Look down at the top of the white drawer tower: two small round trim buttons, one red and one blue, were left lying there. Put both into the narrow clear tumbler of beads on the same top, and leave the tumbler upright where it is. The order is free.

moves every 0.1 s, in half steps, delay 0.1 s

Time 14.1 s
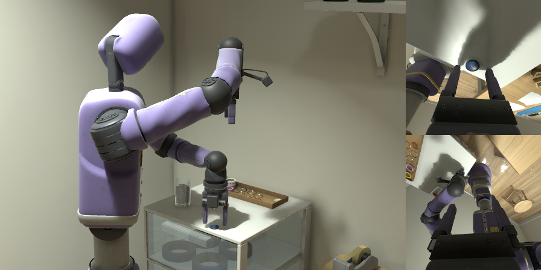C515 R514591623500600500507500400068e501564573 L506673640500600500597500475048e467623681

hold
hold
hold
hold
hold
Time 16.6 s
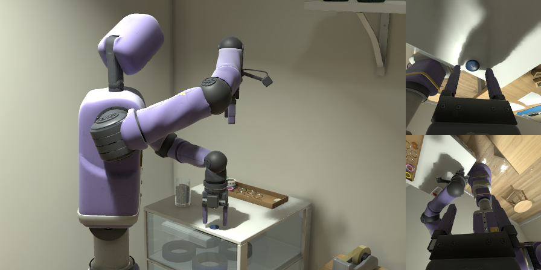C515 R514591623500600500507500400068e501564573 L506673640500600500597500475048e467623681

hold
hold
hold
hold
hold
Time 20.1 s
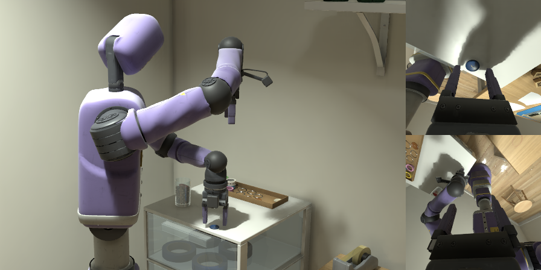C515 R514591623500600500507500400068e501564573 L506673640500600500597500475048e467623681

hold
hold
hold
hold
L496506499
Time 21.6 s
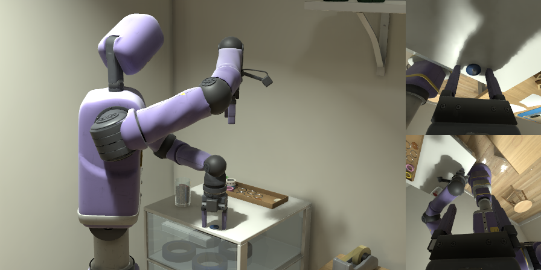C515 R514591623500600500507500400068e501564573 L506676641500600500597500475035e466624680

hold
hold
hold
L499496498500500498494
L495476503
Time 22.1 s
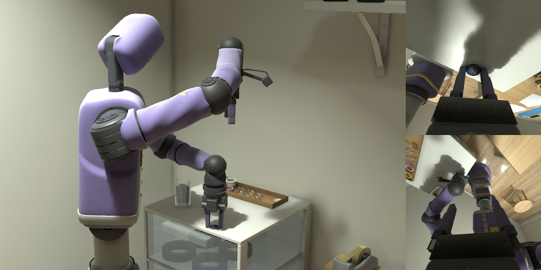C515 R514591623500600500507500400068e501564573 L506676641500600500597500475028e466624681

L489454512
L481440528
L473434545
L465436560501500502500
L459442568
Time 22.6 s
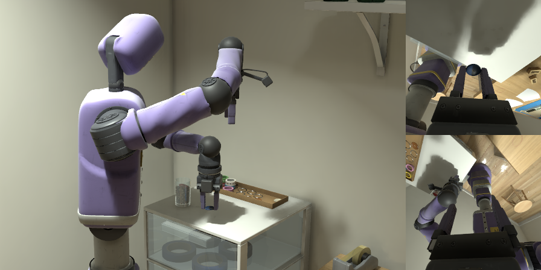C515 R514591623500600500507500400068e501564573 L501662649501600500597499475028e463618688

L455452576
L454460580
L452470583
L452480583
L453490577
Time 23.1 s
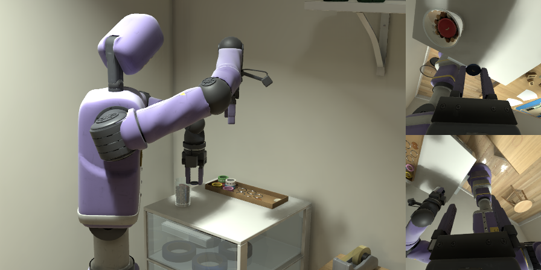C515 R514591623500600500507500400068e501564572 L489651671500600500597500475028e446596702

L459498568
L469502552
L480502532
L489502514
L493500503
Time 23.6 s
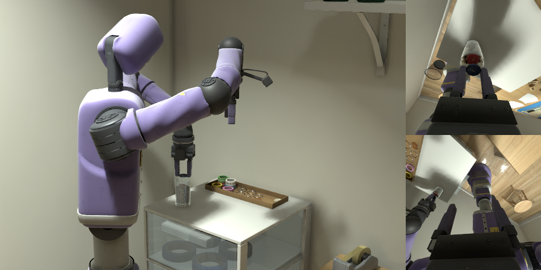C515 R514591623500600500507500400068e501564572 L481651685500600500597500475028e436575702

hold
hold
L499498498
hold
L500500498
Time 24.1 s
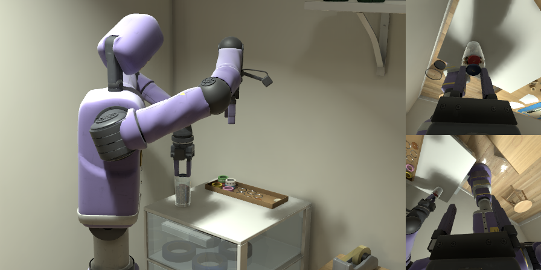C515 R514591623500600500507500400068e501564572 L481651686500600500597500475028e436575702

hold
L499500498
hold
hold
hold
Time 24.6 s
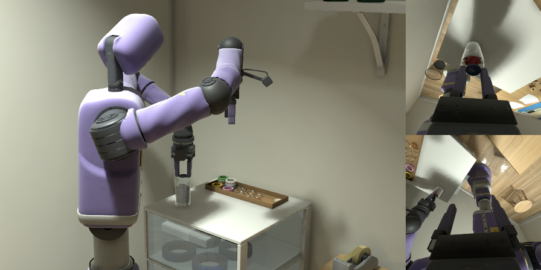C515 R514591623500600500507500400068e501564572 L482652686500600500597500475028e436575702

hold
hold
hold
hold
hold
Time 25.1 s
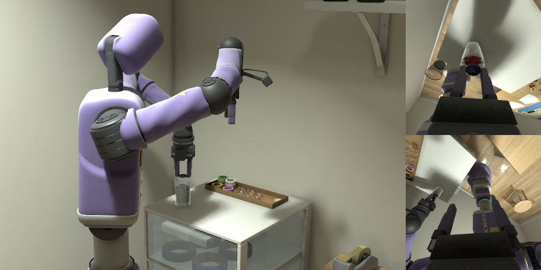C515 R514591623500600500507500400068e501564572 L482652686500600500597500475028e436575702

hold
hold
hold
hold
hold
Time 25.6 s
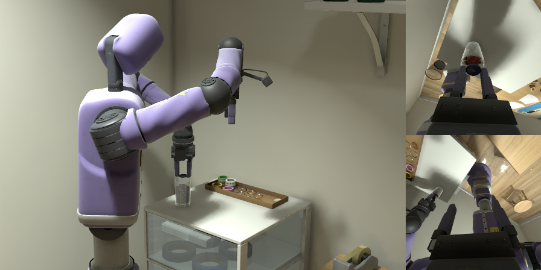C515 R514591623500600500507500400068e501564572 L482652686500600500597500475028e436575702

hold
hold
hold
hold
hold
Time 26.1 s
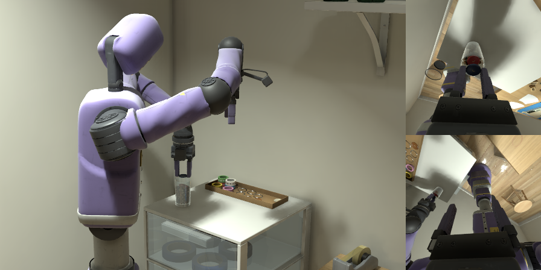C515 R514591623500600500507500400068e501564572 L482652686500600500597500475028e436575702

hold
hold
hold
hold
hold
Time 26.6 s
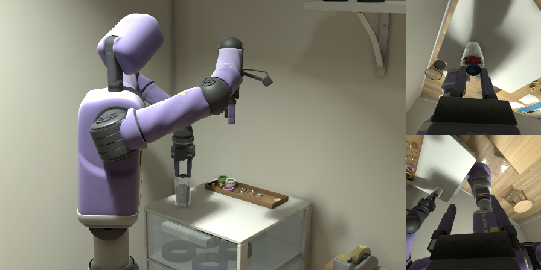C515 R514591623500600500507500400068e501564572 L482652686500600500597500475028e436575702

hold
hold
hold
hold
hold
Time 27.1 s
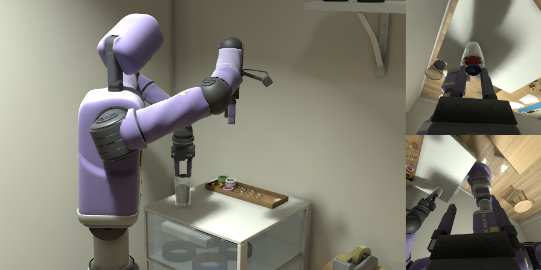C515 R514591623500600500507500400068e501564572 L482652686500600500597500475028e436575702

hold
hold
hold
hold
hold
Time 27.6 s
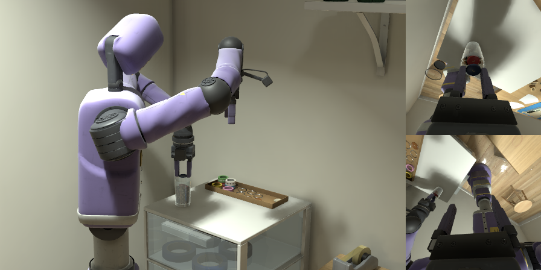C515 R514591623500600500507500400068e501564572 L482652686500600500597500475028e436575702

hold
hold
hold
hold
hold
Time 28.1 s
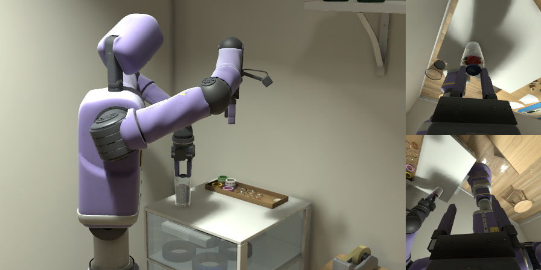C515 R514591623500600500507500400068e501564572 L482652686500600500597500475028e436575702

hold
hold
hold
hold
hold
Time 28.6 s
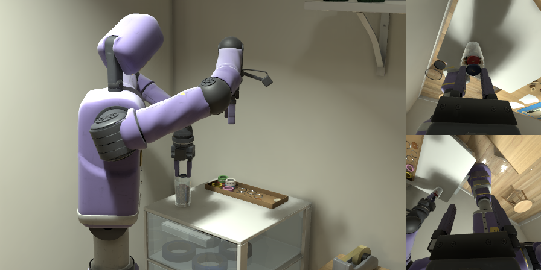C515 R514591623500600500507500400068e501564572 L482652686500600500597500475028e436575702

hold
hold
hold
hold
hold
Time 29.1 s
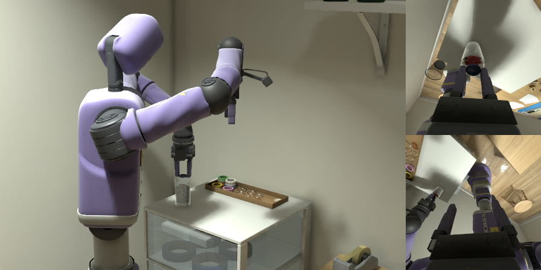C515 R514591623500600500507500400068e501564572 L482652686500600500597500475028e436575702

hold
hold
hold
hold
hold
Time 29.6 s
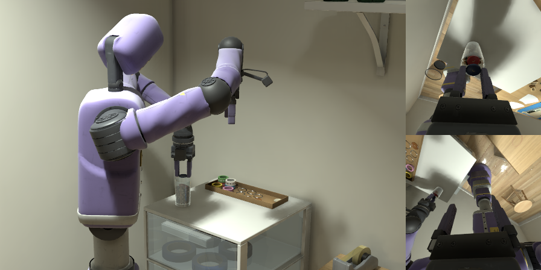C515 R514591623500600500507500400068e501564572 L482652686500600500597500475028e436575702

hold
hold
hold
hold
hold
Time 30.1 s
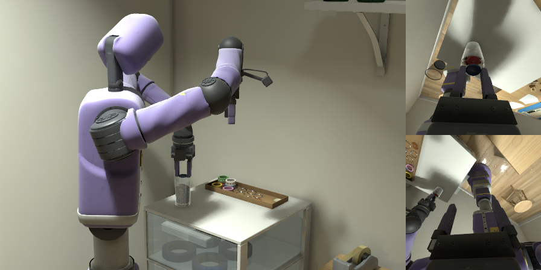C515 R514591623500600500507500400068e501564572 L482652686500600500597500475028e436575702

hold
hold
hold
hold
hold
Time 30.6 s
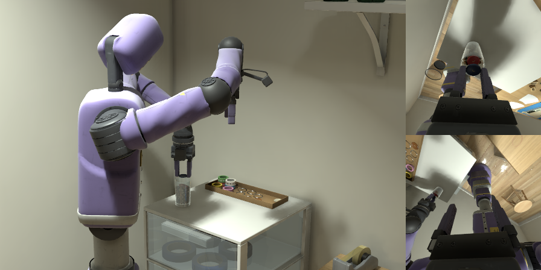C515 R514591623500600500507500400068e501564572 L482652686500600500597500475028e436575702

hold
hold
hold
hold
hold
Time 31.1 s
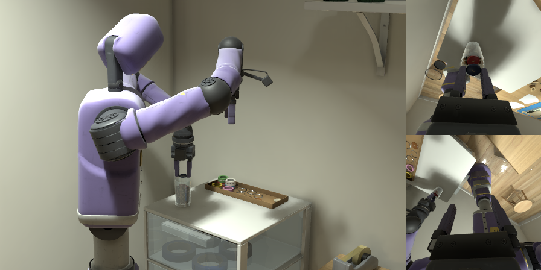C515 R514591623500600500507500400068e501564572 L482652686500600500597500475028e436575702

hold
hold
hold
hold
hold
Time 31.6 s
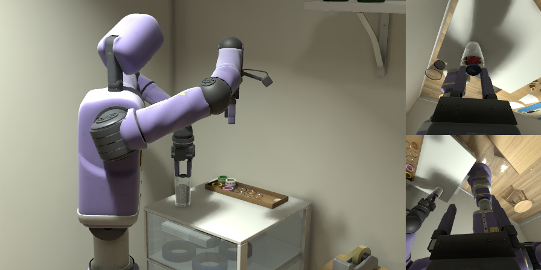C515 R514591623500600500507500400068e501564572 L482652686500600500597500475028e436575702

hold
hold
hold
hold
hold
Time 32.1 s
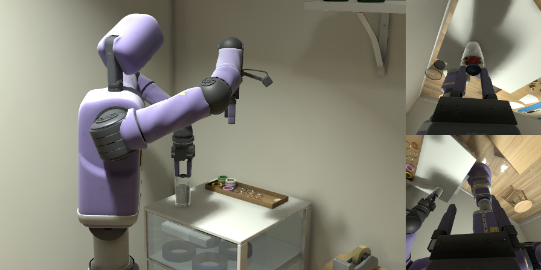C515 R514591623500600500507500400068e501564572 L482652686500600500597500475028e436575702

hold
hold
hold
hold
hold
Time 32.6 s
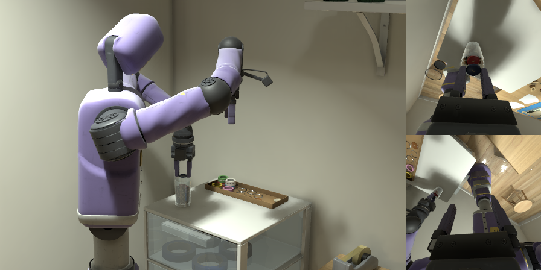C515 R514591623500600500507500400068e501564572 L482652686500600500597500475028e436575702

L497504497
L497510495
L497508495
L497504497500500500514
L497502497500500500506
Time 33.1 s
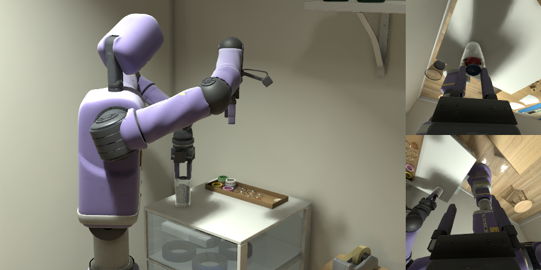C515 R514591623500600500507500400068e501564572 L482653685500600500597500475028e437576702

hold
hold
hold
hold
L497492497500500500534
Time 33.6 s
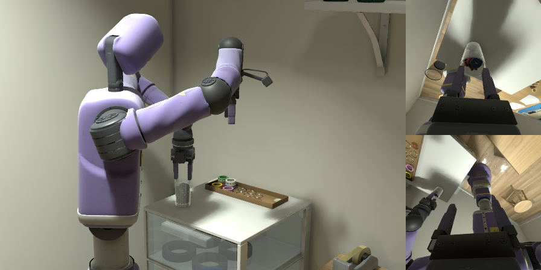C515 R514591623500600500507500400068e501564572 L481654685500600500597500475034e437577702

L494468499e488488497
L492440498
L481416495
L470406495
L470422495
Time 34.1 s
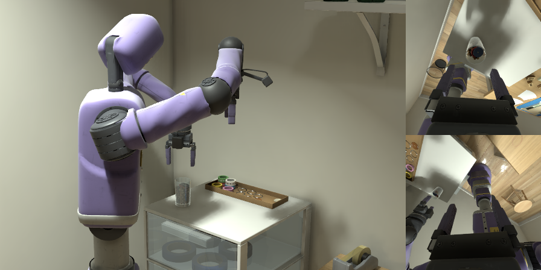C515 R514591623500600499507499400068e501564572 L479639685500600500597500475068e432569700

L476448496
L486476499
L494492499
L499498498
hold
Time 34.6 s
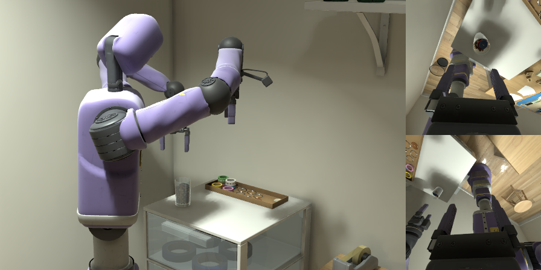C515 R514591623500600499507499400068e501564572 L475630685500600500597500475068e424560695

hold
hold
hold
hold
hold
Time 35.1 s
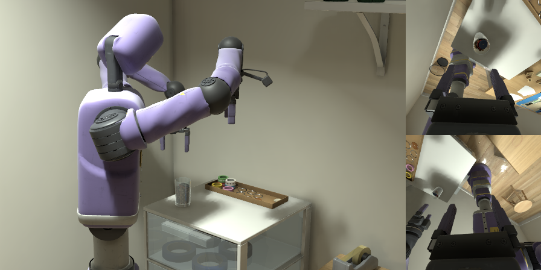C515 R514591623500600500507500400068e501564572 L475630685500600500597500475068e424560695

hold
hold
hold
hold
hold
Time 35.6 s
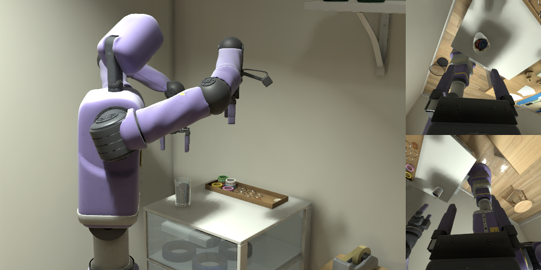C515 R514591623500600500507500400068e501564572 L475630685500600500597500475068e424560695

hold
hold
hold
hold
hold
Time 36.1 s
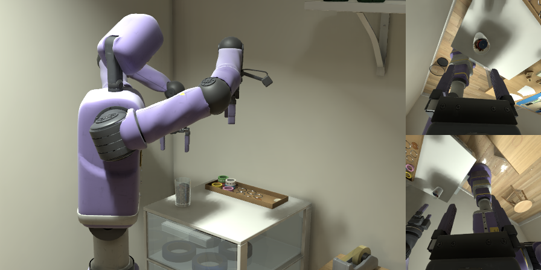C515 R514591623500600500507500400068e501564572 L475630685500600500597500475068e424560695

hold
hold
hold
hold
hold
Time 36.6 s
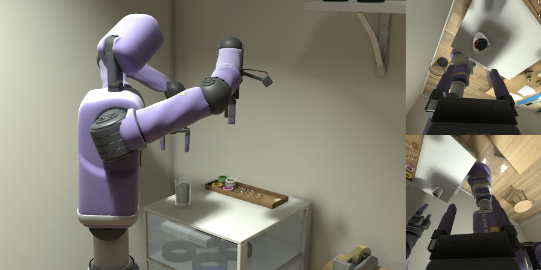C515 R514591623500600500507500400068e501564572 L475630685500600500597500475068e424560695

hold
hold
hold
hold
hold
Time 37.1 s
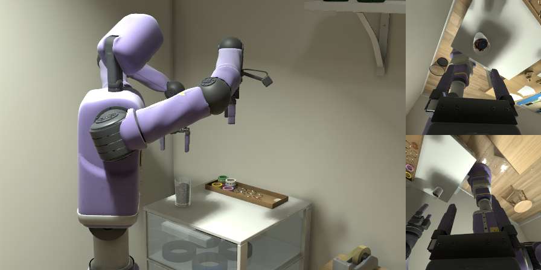C515 R514591623500600500507500400068e501564572 L475630685500600500597500475068e424560695

hold
hold
hold
hold
hold
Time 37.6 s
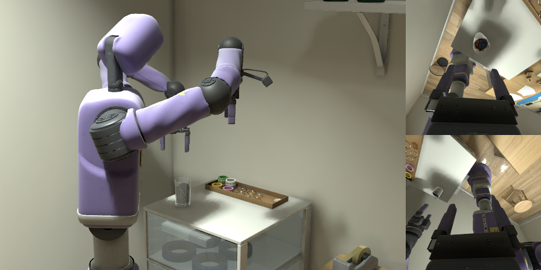C515 R514591623500600500507500400068e501564572 L475630685500600500597500475068e424560695

hold
hold
hold
hold
hold
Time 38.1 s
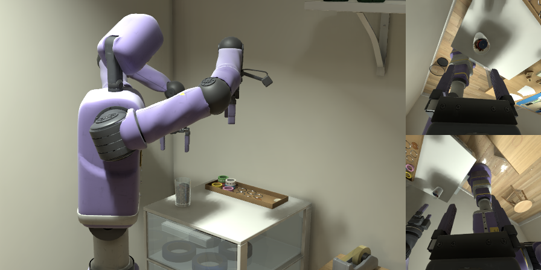C515 R514591623500600500507500400068e501564572 L475630685500600500597500475068e424560695

hold
hold
hold
hold
hold
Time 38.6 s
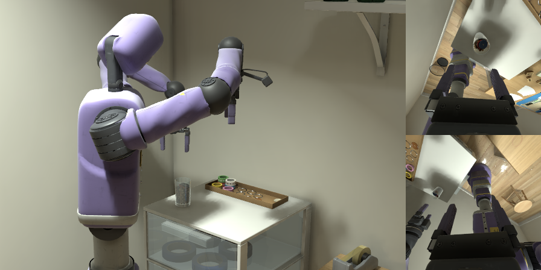C515 R514591623500600500507500400068e501564572 L475630685500600500597500475068e424560695

done
